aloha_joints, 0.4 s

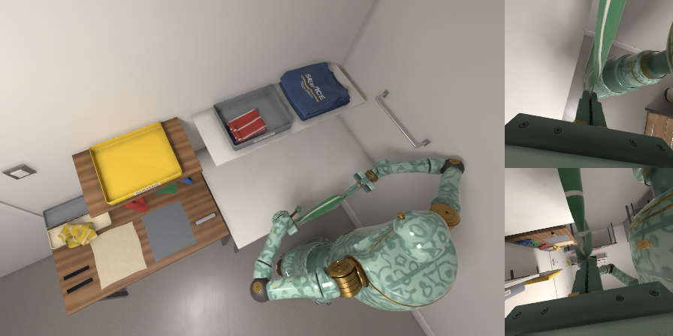R joints 73 65 -100 121 151 -39 102, 313 -105 1099, -10 90 -42, -99 -11 0, 2. L joints 30 63 -49 124 106 -86 -13, 309 208 1013, -8 -44 -89, -99 -4 11, 2. Torso joints 468. Base. Camera 210 603 2344, 32 -24 -92, -45 -89 7
[0.528, 1.100, -0.851, 2.169, 1.857, -1.500, -0.230, 0.02, 1.267, 1.140, -1.753, 2.118, 2.640, -0.679, 1.781, 0.02, 0.468, 0.000, 0.000, 0.000]

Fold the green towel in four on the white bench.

[0.669, 1.110, -0.930, 2.211, 1.951, -1.739, -0.053, 0.02, 0.882, 1.130, -1.515, 2.036, 2.753, -0.669, 1.510, 0.03, 0.469, 0.000, 0.000, 0.000]
